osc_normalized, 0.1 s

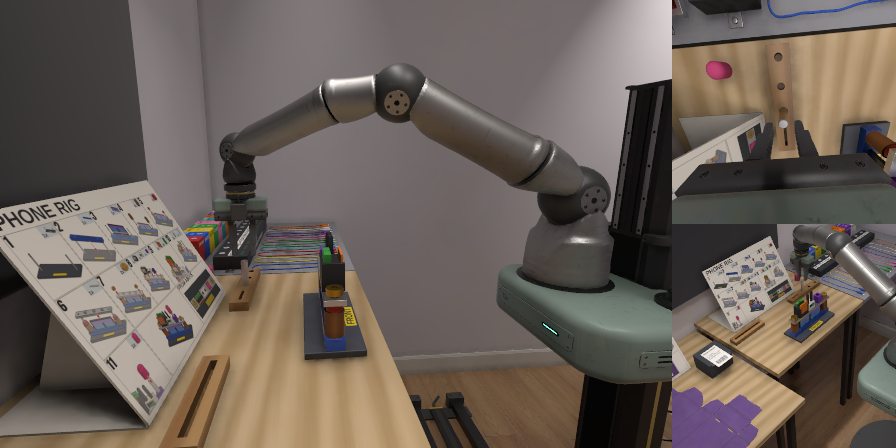R 682 -179 902, 0 0 -100, -100 0 0, 30. Base. Camera 548 654 1129, -9 -98 -20, -100 9 -1

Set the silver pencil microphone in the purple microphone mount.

[0.003, 0.001, -0.038, 0.000, 0.000, 0.000, 0.46, 0.000, 0.000, 0.000]
